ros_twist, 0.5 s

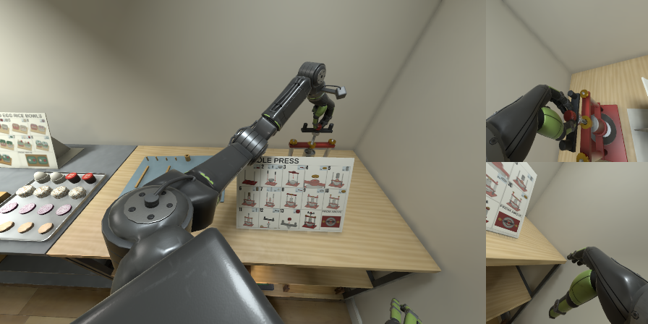R 367 -135 72, 58 0 -81, 81 -2 58, 96, tips 15 -12 123, 21 106 124, 4 106 125, -13 107 122, -28 104 102. L 678 330 312, 0 1 -100, -99 15 0, 18, tips 16 -32 124, 24 -64 125, 6 -65 125, -10 -40 61, -21 -40 55. Base. Head 51 43. Camera 75 65 647, 46 57 -68, 78 -63 0

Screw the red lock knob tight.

right_twist: {linear: {x: 0.001, y: 0.000, z: 0.000}, angular: {x: 0.00, y: 0.00, z: 0.00}}
right_gripper: {position: 0.096}
right_thumb: {thumb_x: 0.000, thumb_y: 0.000, thumb_z: 0.000}
right_index: {index_x: 0.000, index_y: 0.000, index_z: 0.000}
right_middle: {middle_x: 0.000, middle_y: 0.000, middle_z: 0.000}
right_ring: {ring_x: 0.000, ring_y: 0.000, ring_z: 0.000}
right_little: {little_x: 0.000, little_y: 0.000, little_z: 0.000}
left_twist: {linear: {x: -0.001, y: -0.001, z: -0.002}, angular: {x: 0.01, y: 0.01, z: 0.66}}
left_gripper: {position: 0.022}
left_thumb: {thumb_x: 0.000, thumb_y: 0.017, thumb_z: 0.004}
left_index: {index_x: 0.002, index_y: -0.012, index_z: 0.002}
left_middle: {middle_x: 0.000, middle_y: -0.008, middle_z: 0.002}
left_ring: {ring_x: 0.000, ring_y: 0.000, ring_z: 0.005}
left_little: {little_x: -0.001, little_y: 0.002, little_z: 0.002}
cmd_vel: {linear: {x: 0.000, y: 0.000}, angular: {z: 0.000}}
head: {pan: 0.00, tilt: 0.00}
